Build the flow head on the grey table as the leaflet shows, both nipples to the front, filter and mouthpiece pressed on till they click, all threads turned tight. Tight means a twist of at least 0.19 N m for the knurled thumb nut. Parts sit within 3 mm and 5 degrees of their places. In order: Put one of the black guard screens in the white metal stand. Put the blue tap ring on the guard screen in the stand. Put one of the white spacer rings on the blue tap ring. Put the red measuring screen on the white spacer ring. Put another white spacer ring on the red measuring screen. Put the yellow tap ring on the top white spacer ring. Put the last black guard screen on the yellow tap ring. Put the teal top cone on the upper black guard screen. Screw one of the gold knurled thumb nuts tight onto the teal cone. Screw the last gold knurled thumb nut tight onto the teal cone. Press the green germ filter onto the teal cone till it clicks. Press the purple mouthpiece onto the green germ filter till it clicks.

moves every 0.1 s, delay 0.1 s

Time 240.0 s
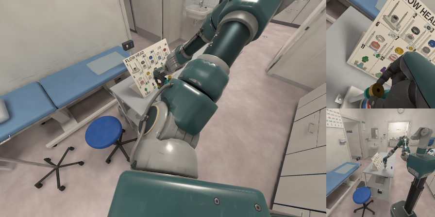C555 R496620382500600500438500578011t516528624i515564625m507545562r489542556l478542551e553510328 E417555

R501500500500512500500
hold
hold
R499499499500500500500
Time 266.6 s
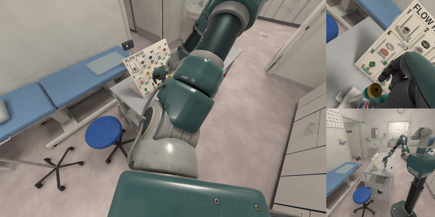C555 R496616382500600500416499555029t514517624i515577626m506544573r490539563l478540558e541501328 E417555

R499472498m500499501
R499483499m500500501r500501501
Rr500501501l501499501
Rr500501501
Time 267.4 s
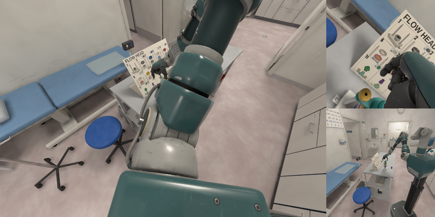C555 R496609382500600500416499555044t515506624i515587626m506544574r490540566l479539560e537495325 E417555

R499499498
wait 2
B499499499
B498496498
B495492495
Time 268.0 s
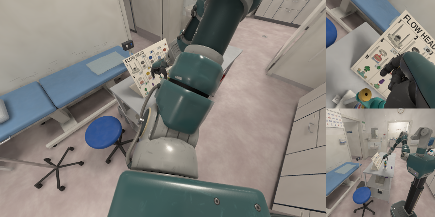C555 R496608382500600500416499555044t515506624i515587626m506544574r490540566l479539560e537495325 E417555

B492487493
R501500500 B489482490
B486478488
B484474485
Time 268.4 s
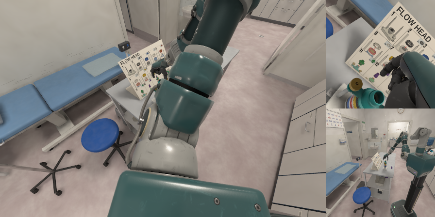C555 R496609382500600500416500555044t515506624i515587626m506544574r490540566l479539560e537495326 E417555

B481471484
B479467481
B477464480
B475461478
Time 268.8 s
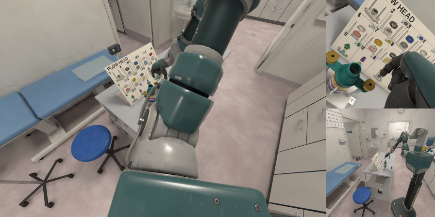C555 R496609382500600500416500555044t515506624i515587626m506544574r490540566l479539560e537495326 E417555

B473458476
B472456475
B471454474
B470453473
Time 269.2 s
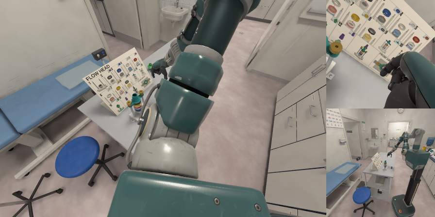C555 R496609382500600500416500555044t515506624i515587626m506544574r490540566l479539560e537495325 E417555

B468451472
B468451472
B468450472
B468451471
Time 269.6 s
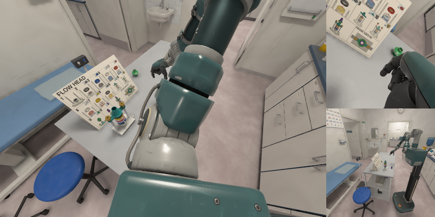C555 R496609381500600500416499555044t515506624i515587626m506544574r490540566l479539560e537495325 E417555

B468451472
B468452472
B470453473
B471454474
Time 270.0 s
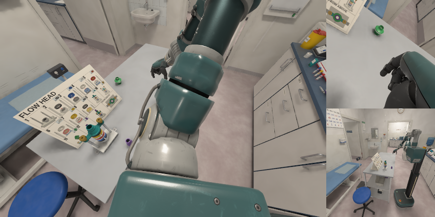C555 R496609381499600500416499555044t515506624i515587626m506544574r490540566l479539560e537495325 E417555

B472456476
B474459477
B476462478
B478465480
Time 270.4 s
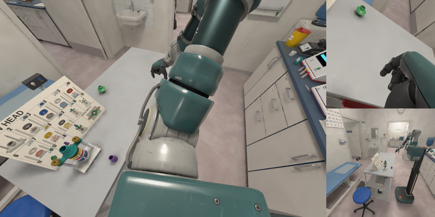C555 R496609381499600500416499555044t515506624i515587626m506544574r490540566l479539560e537495324 E417555

B479468482
B482472484
B485476486
B488480489
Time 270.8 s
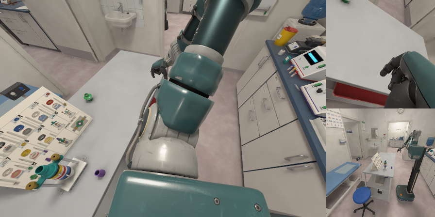C555 R496609381499600500416499555044t515506624i515587626m506544574r490540566l479539560e537495324 E417555

B490484491
B493488494
B495493496
hold
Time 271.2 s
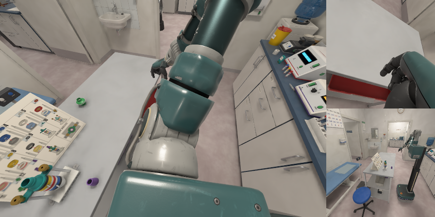C555 R496609381499600500416499555044t515506624i515587626m506544574r490540566l479539560e537495324 E417555

hold
hold
hold
hold
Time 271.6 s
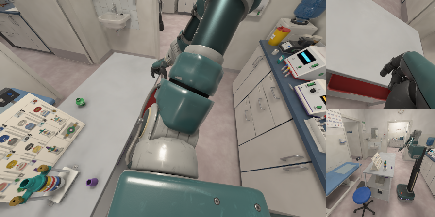C555 R496608381500600500416499555044t515506624i515587626m506544574r490540566l479539560e537495325 E417555

hold
hold
hold
E502500
E517500
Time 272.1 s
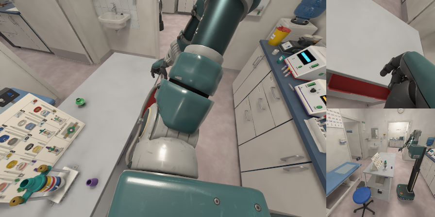C555 R496609381500600500416500555044t515506624i515587626m506544574r490540566l479539560e537495325 E417555

E544500
E579501
E611501
E636501
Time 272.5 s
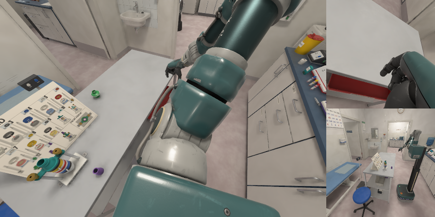C555 R534608378500600500433499574044t515506624i515587626m506544574r490540566l479539560e559495313 E432555

E651500
E655500
E646500
E626500
